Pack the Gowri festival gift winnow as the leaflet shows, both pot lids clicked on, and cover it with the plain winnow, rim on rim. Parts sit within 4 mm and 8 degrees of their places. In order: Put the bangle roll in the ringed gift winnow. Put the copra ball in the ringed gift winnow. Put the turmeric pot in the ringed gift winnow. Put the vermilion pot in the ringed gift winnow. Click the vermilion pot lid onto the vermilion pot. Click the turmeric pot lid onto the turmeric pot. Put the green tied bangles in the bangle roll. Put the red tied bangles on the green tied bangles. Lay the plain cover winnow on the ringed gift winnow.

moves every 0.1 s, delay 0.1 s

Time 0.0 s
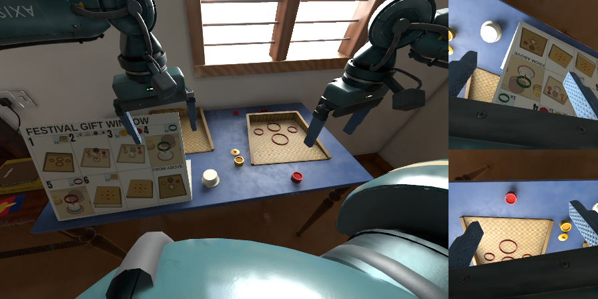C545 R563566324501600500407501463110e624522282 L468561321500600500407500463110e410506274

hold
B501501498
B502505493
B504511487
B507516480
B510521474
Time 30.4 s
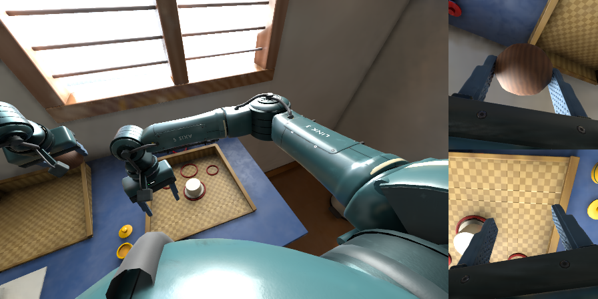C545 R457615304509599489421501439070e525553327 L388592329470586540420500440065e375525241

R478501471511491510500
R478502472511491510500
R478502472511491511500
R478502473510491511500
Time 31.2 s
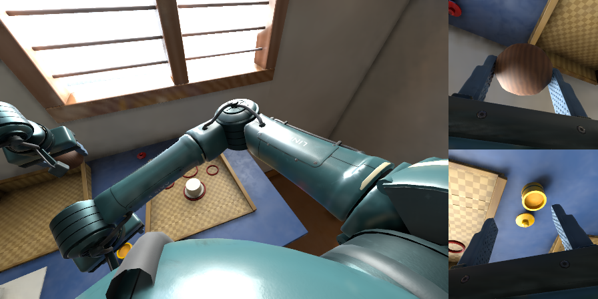C545 R438618280477596518439500420070e508551318 L388592329470586540420500440065e375525241

hold
hold
hold
hold
R497510503500500500491
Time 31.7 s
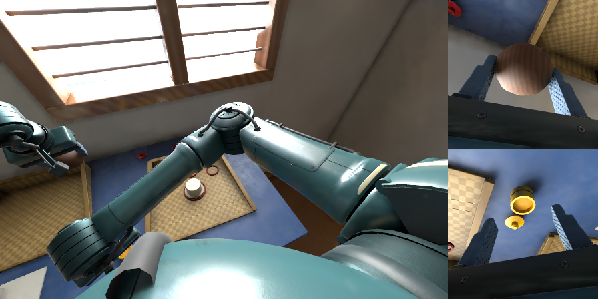C545 R437619278472594520442500419070e506552316 L388592329470586540420500440065e375525241

R494520505500500500486
R493523506
R493520505
R495516504
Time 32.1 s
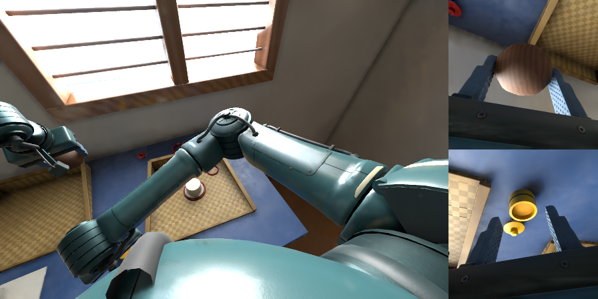C545 R435626279472594520442500419056e506555315 L388592329470586540420500440065e375525240

R497512503500500500478
R498508501
R499504501
hold
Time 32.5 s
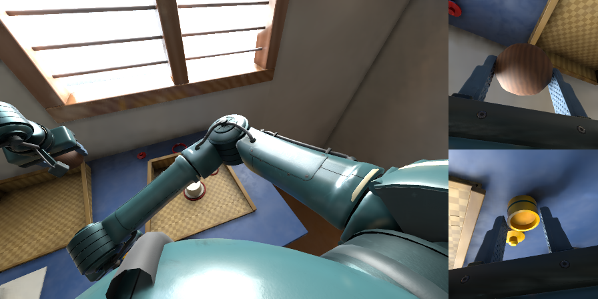C545 R433631281472594520442500419038e505558314 L388592329470586540420500440065e375525240

R500501500
R500501500500500500494
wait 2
R500499500
R500487500
R501473502
R503461511
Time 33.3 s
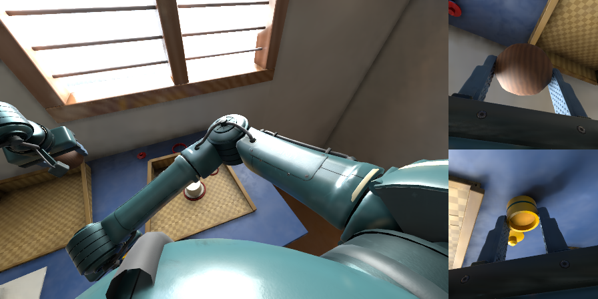C545 R433629281472594520442500419038e505557314 L388592329470586540420500440065e375525240

R506457521
R509467535
R511482547
R513493553e533495519
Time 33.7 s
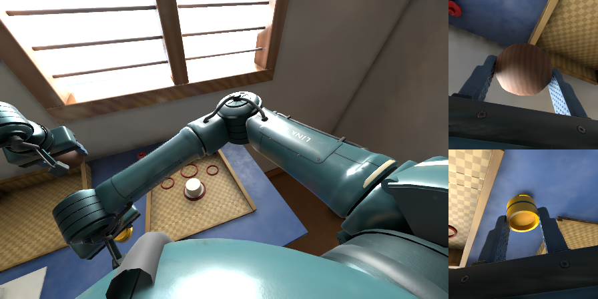C545 R435613289472594520442500419038e511547320 L388591329470586540420500440065e375525241

R513498554e535499517
R514500555
R513501555
R513504554
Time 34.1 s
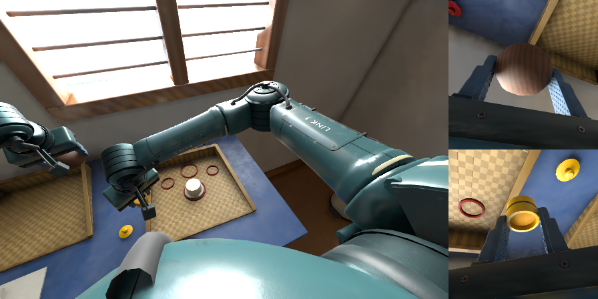C545 R441612312472594520442500419038e525546328 L388592329470586540420500440065e375525241

R513509551
R511524542
R507535530500500501500
R503526515
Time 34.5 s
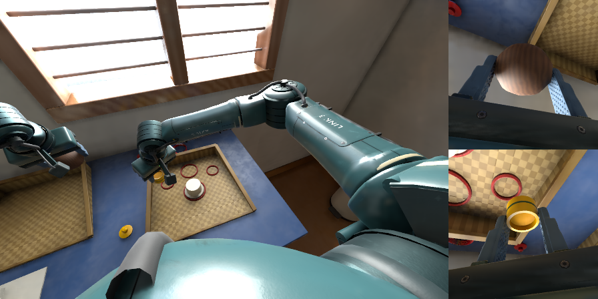C545 R446617334473594520442500419038e533548330 L388592329470586540420500440065e375525241

R501510504
hold
hold
hold
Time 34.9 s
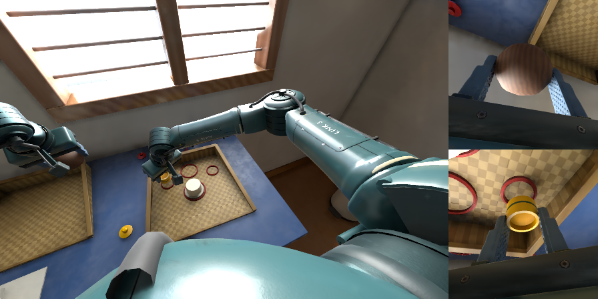C545 R447624337472594520442500419038e534552330 L388592329470586540420500440065e375525241

hold
R502505500
R503511500
R502515500
R501513500
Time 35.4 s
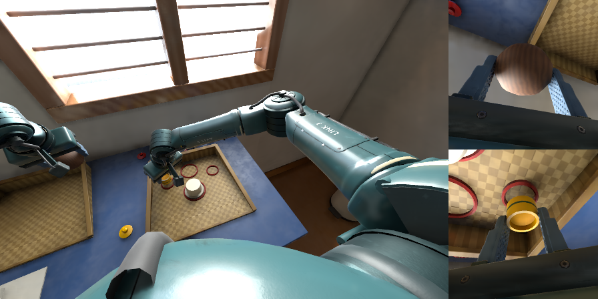C545 R447626337472594520442500419038e535553330 L388592329470586540420500440065e375525241

R500510500
R500507500500500500514
hold
hold
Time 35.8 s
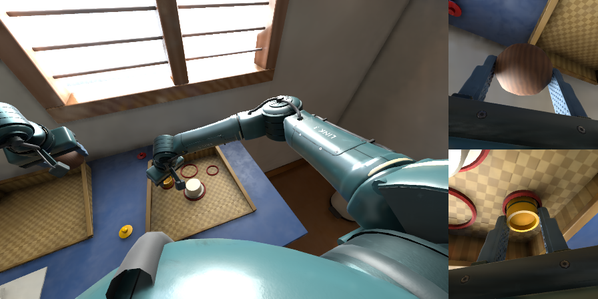C545 R448631337472594520442500419042e534555329 L388592329470586540420500440065e375525241

hold
R500498499
R502487497
R505476493500501499500
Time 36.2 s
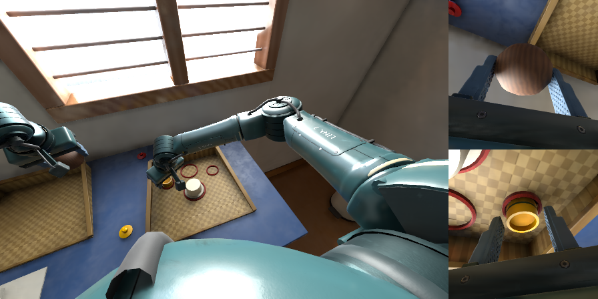C545 R448631337472594520442500419052e534555329 L388592329470586540420500440065e375525241

R513472482499507498500
R522476471497513496505 L504500500
R527485463496516496500 L521501500500503500500
R529494461496518496508 L541503501500506500500
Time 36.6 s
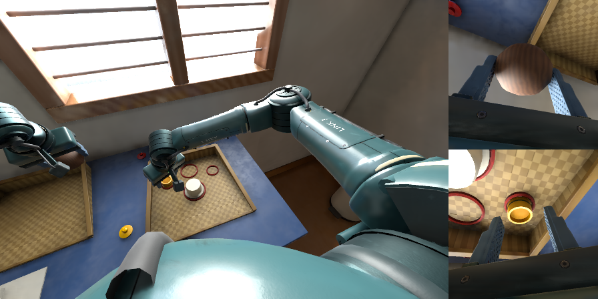C545 R453620330476595521434500425052e537549331 L389592329470586540420500440065e375525241

R529499460495518495500 L551504502500507500500
R529500460495518495503 L552504503500507500500
R528500461495518496500 L552504504500507500500
R527500462494519497500 L552504506500508500500
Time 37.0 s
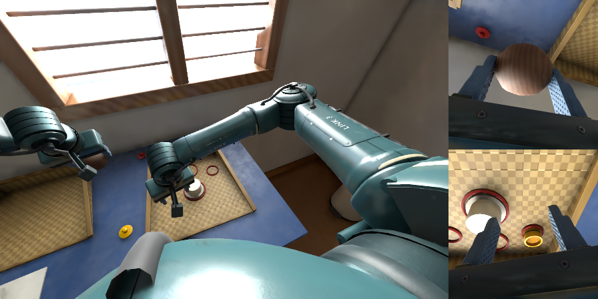C545 R465618313487597519417500444063e539549331 L408593330473586543415500448065e379525249

R526499463494519497500 L551504508500508500500e521498530
R526499463494518497505 L550504510500507500500e524498531
R524500464494517498500 L549503514500507500500e528498532
R523500466494518498503 L549504517500508500500
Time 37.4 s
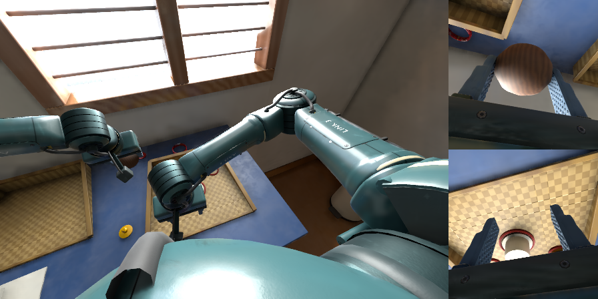C545 R476618297495599514405500469068e540552331 L430595333478586545409499458065e388524262

R522500467494518498500 L547504522500508499500
R521501468494518499500 L544506525500507499500
R520506469494517500500 L541513526500507500500
R518509472495516500500 L538521524500508500500
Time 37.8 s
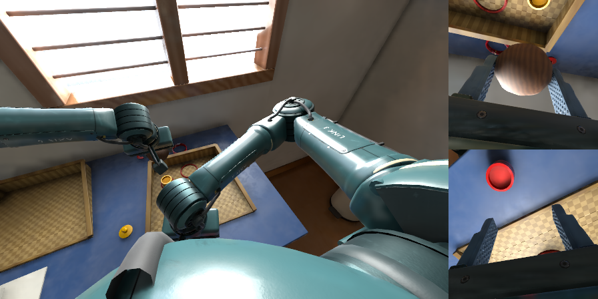C545 R486618283500600505400500495071e541558330 L450597343484587547405500468065e401526275

R511507483496510500500 L530532521501508500500
R504502494 L522540516501507500500
L514547510501507500500
R500500500 L508546505500506500500
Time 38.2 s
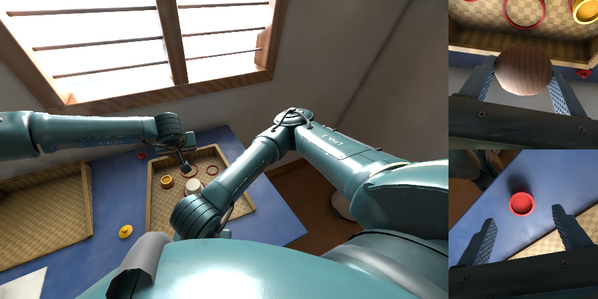C545 R491620275500600500400500510071e543563329 L463610351489587549402499478065e413535283

L502530502500504500500
hold
hold
hold
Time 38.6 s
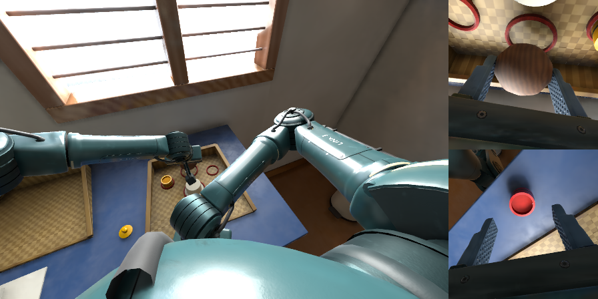C545 R491620275500600500400500510071e543563329 L466623353491586549401499484065e416543285

hold
hold
L499506499
R500503500500500500486 L498513498
R500515499 L498516498
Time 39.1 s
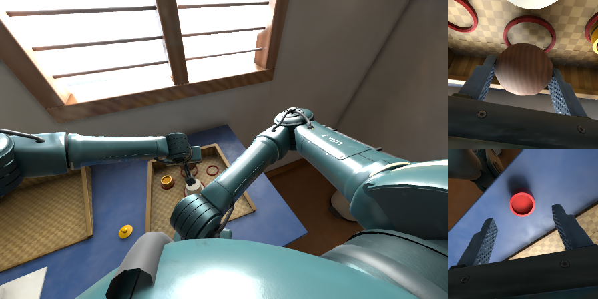C545 R491620275500600500400500510071e543563329 L465624353491587549401499484065e416543285

R500528498 L499513499
R500529499 L500510499
R500522499501500500477 L500506500500500500518
R501513499 L500503501
